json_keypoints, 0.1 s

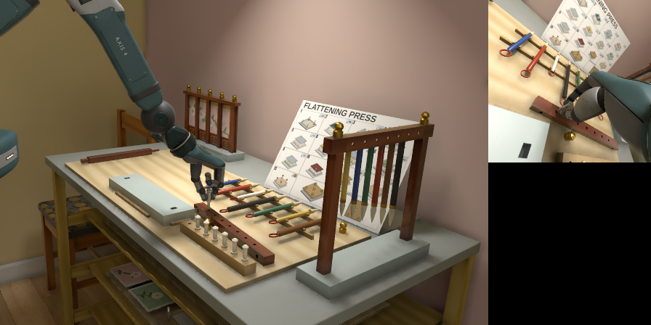R 578 213 73, 6 1 -100, 92 38 6, 0, tips 15 37 124, 16 56 126, 7 45 65. Base. Camera 654 -841 462, 1 96 -28, 100 1 5
{"arm": {"points": [570.4, 212.7, 192.4, 568.8, 209.7, 72.0, 587.3, 217.2, 73.3], "thumb": [15.1, 36.6, 124.1], "index": [16.1, 55.8, 125.6], "middle": [6.7, 45.0, 64.7]}, "base": [0.0, 0.0, 0.000]}

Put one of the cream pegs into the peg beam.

{"arm": {"points": [570.0, 212.7, 186.0, 568.2, 210.5, 65.6, 587.2, 218.1, 66.9], "thumb": [16.1, 41.6, 123.1], "index": [17.1, 50.8, 124.6], "middle": [6.7, 44.0, 66.1]}}
